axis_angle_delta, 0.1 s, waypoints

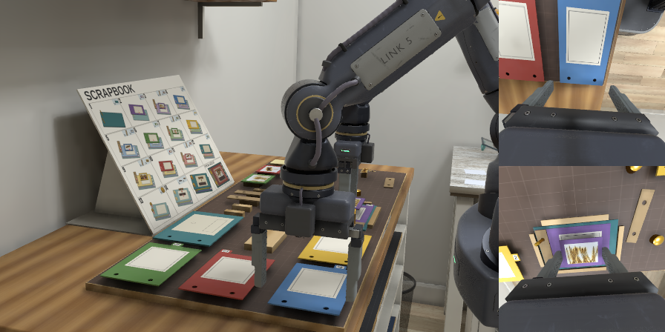R 391 -24 49, 0 -1 -100, 1 -100 1, 77. L 359 439 60, 0 0 -100, -100 -1 0, 109. Base. Camera 190 1128 374, 33 -92 -22, -94 -34 1

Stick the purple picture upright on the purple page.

right position: 0.1 0.0 0.1; rotation: 0.49 -0.08 -0.87 0.6; gripper: 6.7
left position: 0.0 0.0 0.0; rotation: 0.57 -0.65 0.51 0.1
base: 0.0 0.0 0.0
